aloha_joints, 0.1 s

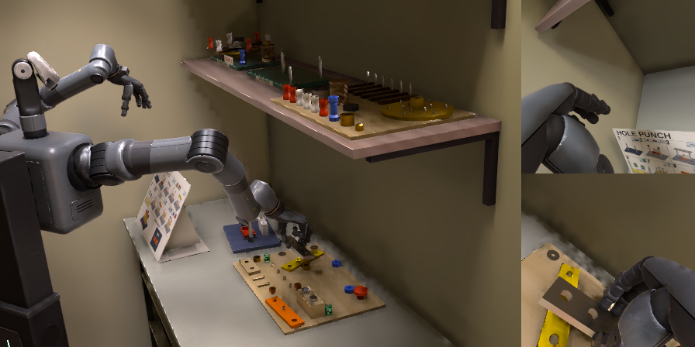R joints 58 100 -103 107 26 -36 109, 508 -531 930, 3 -2 -100, 78 -63 3, 28, tips 17 27 122, 26 69 125, 6 73 126, -14 42 57. L joints 81 58 -44 117 70 -101 69, 556 86 1316, 0 0 -100, -100 0 0, 96, tips 17 13 122, 29 -106 123, 6 -107 125, -18 -107 121. Torso joints 745. Base. Camera -1045 -1359 1779, 81 49 -33, 49 -87 -7
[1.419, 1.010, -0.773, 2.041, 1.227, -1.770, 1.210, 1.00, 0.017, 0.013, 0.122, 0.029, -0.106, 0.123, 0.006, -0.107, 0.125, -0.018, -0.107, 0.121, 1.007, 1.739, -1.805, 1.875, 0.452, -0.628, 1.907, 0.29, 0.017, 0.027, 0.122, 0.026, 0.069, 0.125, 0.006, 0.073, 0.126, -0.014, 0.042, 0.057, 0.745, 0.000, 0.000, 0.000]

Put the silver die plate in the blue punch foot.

[1.417, 1.012, -0.772, 2.043, 1.228, -1.769, 1.210, 1.00, 0.017, 0.013, 0.122, 0.029, -0.106, 0.123, 0.006, -0.107, 0.125, -0.018, -0.107, 0.121, 1.069, 1.681, -1.756, 1.934, 0.553, -0.789, 1.875, 0.14, 0.021, 0.061, 0.109, 0.023, 0.049, 0.118, 0.006, 0.050, 0.116, -0.013, 0.043, 0.056, 0.745, 0.000, 0.000, 0.000]
